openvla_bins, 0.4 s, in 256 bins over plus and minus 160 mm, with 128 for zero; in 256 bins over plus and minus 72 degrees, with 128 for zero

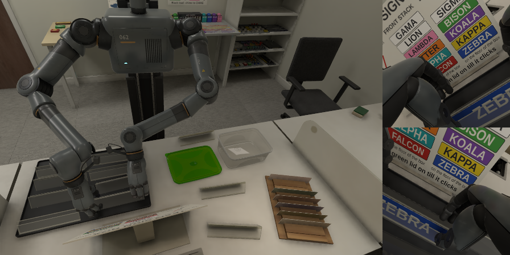R -364 288 798, 4 47 88, 27 85 -46, 26, tips 17 24 123, 25 63 124, 6 70 124, -13 40 64. L -213 249 805, -5 77 64, -32 -62 72, 61, tips 17 15 121, 25 -62 125, 6 -62 125, -14 -62 121. Base. Camera 814, 7 -73 -68

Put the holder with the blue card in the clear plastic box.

129 129 124 141 125 131 29 128 128 128 128 128 128 128 127 128 128 128 127 128 128 128 128 128 128 161 128 128 128 128 128 128 128 128 128 128 128 128 128 128 128
